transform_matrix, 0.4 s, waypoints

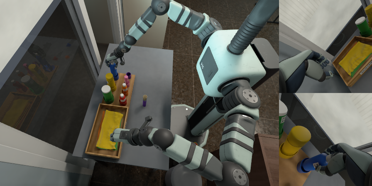R 626 -241 139, -1 0 -100, 98 -21 -1, 37, tips 13 15 104, 18 63 105, 3 64 105, -10 58 103. L 564 277 257, 13 -5 -99, -96 25 -14, 24, tips 12 -21 104, 17 -58 105, 3 -58 105, -10 -58 102. Base. Camera 500 461 971, -5 -50 -87, -100 7 1
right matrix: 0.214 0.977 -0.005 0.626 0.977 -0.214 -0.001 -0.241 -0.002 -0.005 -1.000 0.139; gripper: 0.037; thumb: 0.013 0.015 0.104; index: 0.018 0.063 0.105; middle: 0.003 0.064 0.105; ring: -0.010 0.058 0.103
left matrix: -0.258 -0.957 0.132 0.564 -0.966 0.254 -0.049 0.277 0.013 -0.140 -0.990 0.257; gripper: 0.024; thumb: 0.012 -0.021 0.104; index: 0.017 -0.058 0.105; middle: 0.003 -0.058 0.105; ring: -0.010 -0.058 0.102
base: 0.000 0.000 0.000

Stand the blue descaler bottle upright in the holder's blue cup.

right matrix: 0.213 0.977 -0.005 0.626 0.977 -0.213 -0.001 -0.240 -0.002 -0.004 -1.000 0.129; gripper: 0.022; thumb: 0.014 0.032 0.101; index: 0.017 0.052 0.103; middle: 0.004 0.058 0.104; ring: -0.010 0.057 0.102
left matrix: -0.258 -0.957 0.133 0.564 -0.966 0.254 -0.048 0.277 0.012 -0.140 -0.990 0.257; gripper: 0.025; thumb: 0.013 -0.020 0.105; middle: 0.003 -0.059 0.106; ring: -0.010 -0.057 0.102
